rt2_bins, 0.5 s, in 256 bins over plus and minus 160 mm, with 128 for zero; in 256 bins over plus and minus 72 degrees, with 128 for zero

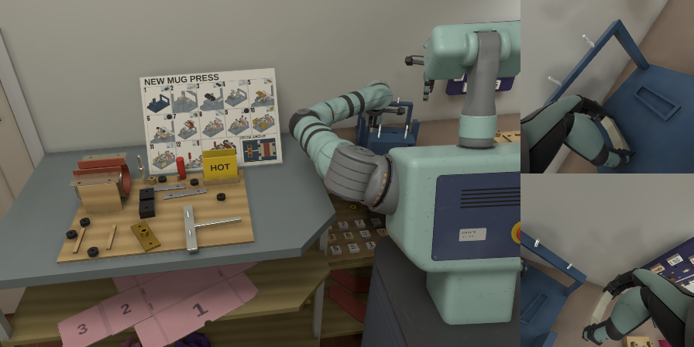R 634 -121 181, 0 0 -100, 90 -43 0, 54, tips 13 3 105, 18 70 105, 3 71 105. L 674 22 26, 0 0 -100, -98 20 0, 54, tips 13 -6 105, 18 -73 105, 4 -73 106. Base. Camera -581 439 688, 84 -1 -54, -4 -100 -3

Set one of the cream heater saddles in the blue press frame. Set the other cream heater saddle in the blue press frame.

0 128 128 128 128 128 128 131 128 128 128 128 128 128 128 128 128 128 128 128 128 128 128 77 127 139 129 128 120 128 128 124 128 128 128 128
